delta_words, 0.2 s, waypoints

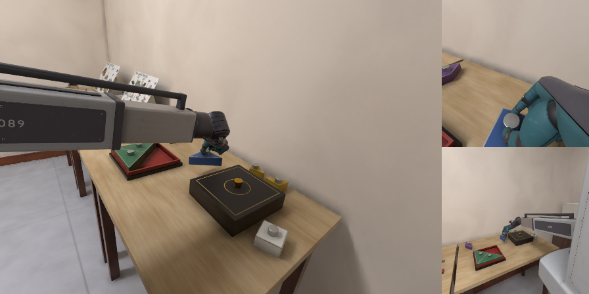R -19 346 750, -43 83 35, 63 0 78, 4, tips 15 30 122, 16 65 123, 7 32 71, -8 28 66, -17 31 57. Base. Camera 448, 4 40 92, 99 -11 0

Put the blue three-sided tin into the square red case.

R left 16 up 6 away 4 cw 10 close 4t502518494i502482495m500500500r500501498l500501499 B500500500
